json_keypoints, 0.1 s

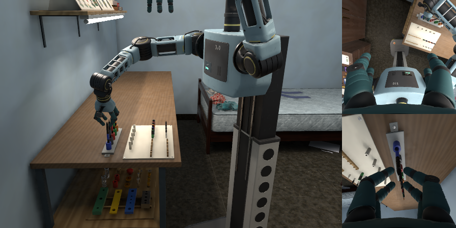R 527 -231 141, -10 -39 -92, 91 -40 7, 17, tips 19 -17 131, 19 17 131, -19 16 131, -19 -16 131. L 348 18 620, 0 0 -100, 0 -100 0, 112, tips 19 66 131, 19 -66 131, -19 -66 131, -19 66 131. Base. Camera 635 983 614, -30 -89 -35, -95 32 0
{"right": {"points": [539.1, -184.4, 250.7, 510.3, -223.2, 139.3, 544.3, -238.1, 141.9], "thumb": [18.8, -16.8, 130.9], "index": [18.6, 16.6, 130.5], "middle": [-18.6, 16.3, 131.1], "ring": [-18.6, -16.2, 131.4]}, "left": {"points": [348.6, 18.0, 739.7, 348.3, -47.8, 619.7, 348.3, 83.9, 619.8], "thumb": [18.6, 66.1, 131.0], "index": [18.6, -66.1, 131.0], "middle": [-18.6, -66.1, 131.0], "ring": [-18.6, 66.1, 131.0]}, "base": [0.0, 0.0, 0.000]}

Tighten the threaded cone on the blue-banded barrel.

{"right": {"points": [516.9, -188.1, 250.8, 519.2, -237.2, 139.8, 554.7, -226.5, 142.0], "thumb": [18.8, -16.7, 130.9], "index": [18.6, 16.7, 130.5], "middle": [-18.6, 16.0, 131.1], "ring": [-18.6, -16.3, 131.3]}, "left": {"points": [348.4, 17.8, 739.7, 348.1, -47.9, 619.7, 348.1, 83.8, 619.8]}}
